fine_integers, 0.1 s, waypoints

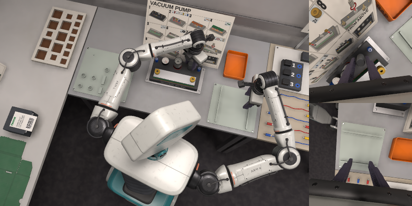R 490 -277 982, 0 0 -100, 98 22 0, 56. L 560 42 936, 0 0 -100, -40 -92 0, 35. Base. Camera -69 -76 2267, 26 14 -96, 45 -89 -1
48964,-27690,98216,-19578,-24522,19,5636,55982,4192,93600,30760,-6377,-27,3524,0,0,0

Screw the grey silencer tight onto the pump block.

48947,-27630,98292,-19522,-24600,-68,5636,56039,4121,93655,30501,7536,-16,3470,-1,-1,-2
